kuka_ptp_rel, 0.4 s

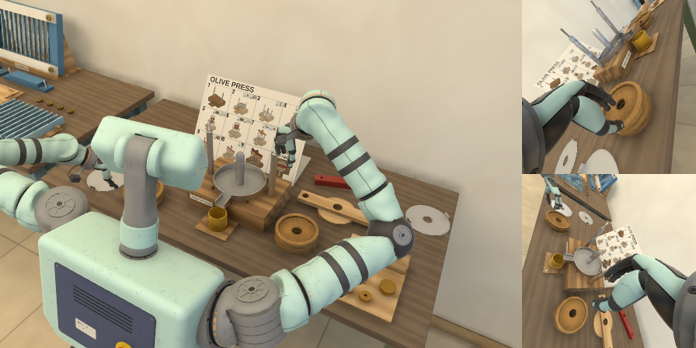R joints 98 59 -34 105 129 -112 57, 498 -100 1119, 0 0 -100, 65 76 0, 44, tips 13 11 105, 18 68 106, 3 68 105. L joints 117 124 -127 117 149 -33 -55, 426 409 865, 17 -14 -98, -76 62 -22, 28, tips 13 -19 104, 20 -60 106, 5 -60 105. Torso joints 153. Base. Camera -274 -411 1720, 70 34 -62, 47 -88 5

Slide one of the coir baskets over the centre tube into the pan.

R: GRIP(44.3)
L: PTP_REL {A1 4.59, A2 -3.93, A3 -12.08, A4 -2.42, A5 7.74, A6 6.23, A7 -14.55}
L: GRIP(17.8)
L: SET_thumb({thumb_x 0.2, thumb_y -4.8, thumb_z -0.1})
L: SET_index({index_x -0.1, index_y 6.0, index_z -1.3})
L: SET_middle({middle_x 0.0, middle_y 4.2, middle_z -0.1})
